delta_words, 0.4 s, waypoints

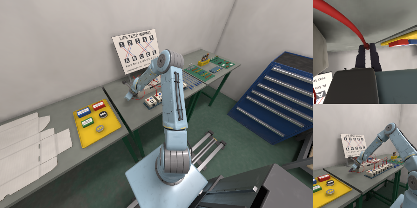R -239 603 635, -61 76 19, -30 0 -95, 11. Base. Camera 1498, 0 74 67, 100 0 0

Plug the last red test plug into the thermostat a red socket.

R right 13 up 158 near 4 tipaway 1 close 11 B500500500
